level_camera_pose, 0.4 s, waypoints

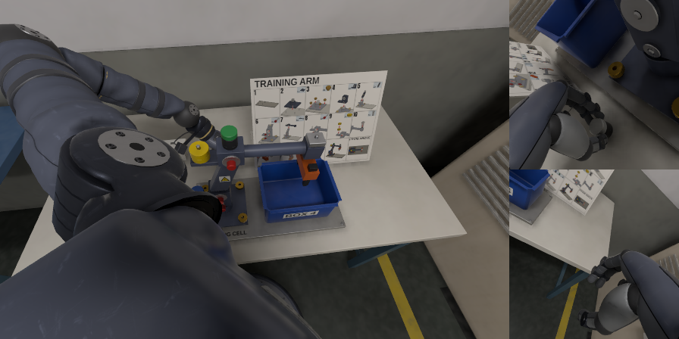R 470 396 -21, 0 100 0, 4 0 100, 41, tips 15 18 124, 23 75 125, 6 75 126, -10 40 66, -21 39 60. L -93 610 424, 0 100 0, -97 0 23, 18, tips 15 -28 124, 24 -61 126, 6 -61 125, -10 -40 63, -21 -39 57. Base. Head 48 56. Camera 640, 0 83 55, 100 0 0
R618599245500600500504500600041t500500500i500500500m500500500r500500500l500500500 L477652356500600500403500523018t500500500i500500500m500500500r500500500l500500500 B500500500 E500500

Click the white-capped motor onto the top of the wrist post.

R617599245500600501504499600041t501500500i501500500r500500501l501500499 L477652356500600500403500523003t502482494i498512496m500507497r500500495l500499496
